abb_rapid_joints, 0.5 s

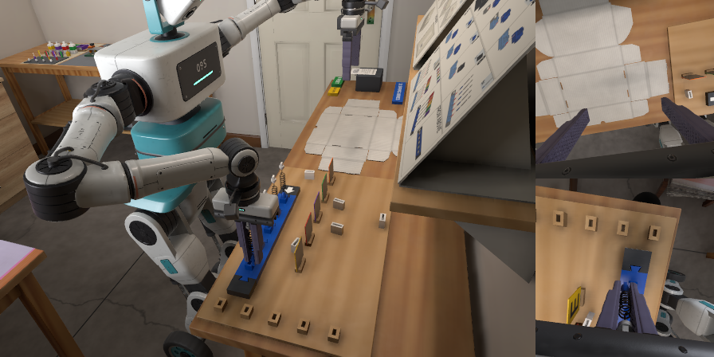R joints 90 67 -100 119 -96 81 -40, 389 -299 76, 1 -1 -100, -100 -4 -1, 15. L joints 122 58 -106 89 -73 102 -149, 466 362 284, 0 0 -100, 0 -100 0, 128. Torso joints 360. Base. Camera 692 -838 700, -35 75 -56, 93 37 -8
T_ROB_R: MoveAbsJ [89.8,67.1,-99.7,118.8,-95.7,81.4,-39.8], vmax, fine, tool0;
T_ROB_R: g_MoveTo 14.7;
T_ROB_L: MoveAbsJ [122.2,58.3,-106.0,89.4,-73.4,101.8,-149.3], vmax, fine, tool0;
T_ROB_L: g_MoveTo 128.0;
Set_torso [360.1];
Set_base [0.0,0.0,0.0];

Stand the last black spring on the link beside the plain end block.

T_ROB_R: MoveAbsJ [89.2,68.0,-99.6,122.2,-95.8,81.5,-37.3], vmax, fine, tool0;
T_ROB_R: g_MoveTo 0.0;
T_ROB_L: MoveAbsJ [122.2,58.3,-106.0,89.5,-73.4,101.8,-149.3], vmax, fine, tool0;
